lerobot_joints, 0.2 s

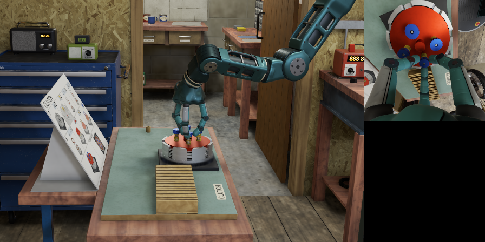R joints -20 28 76 -34 -84 -120, 556 112 122, -1 1 -100, -74 67 1, 22, tips 0 -20 152, 17 10 152, -16 9 152. Torso joints 839. Base. Camera 555 1656 597, 1 -96 -27, -100 -2 2
{"j1.pos": -20.2, "j2.pos": 27.7, "j3.pos": 75.7, "j4.pos": -34.3, "j5.pos": -83.6, "j6.pos": -120.1, "grip.pos": 15, "thumb_x.pos": 0.0, "thumb_y.pos": -20.3, "thumb_z.pos": 151.6, "index_x.pos": 17.1, "index_y.pos": 9.8, "index_z.pos": 151.8, "middle_x.pos": -15.9, "middle_y.pos": 9.2, "middle_z.pos": 151.7, "t1.pos": 838.6, "forward.pos": 0.0, "left.pos": 0.0, "turn_left.pos": 0.0}

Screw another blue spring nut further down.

{"j1.pos": -18.4, "j2.pos": 23.9, "j3.pos": 81.8, "j4.pos": -25.0, "j5.pos": -74.2, "j6.pos": -140.7, "grip.pos": 14, "thumb_x.pos": 0.0, "thumb_y.pos": -17.2, "thumb_z.pos": 152.4, "index_x.pos": 18.1, "index_y.pos": 10.9, "index_z.pos": 152.8, "middle_x.pos": -17.0, "middle_y.pos": 10.2, "middle_z.pos": 152.7, "t1.pos": 838.6, "forward.pos": 0.0, "left.pos": 0.0, "turn_left.pos": 0.0}
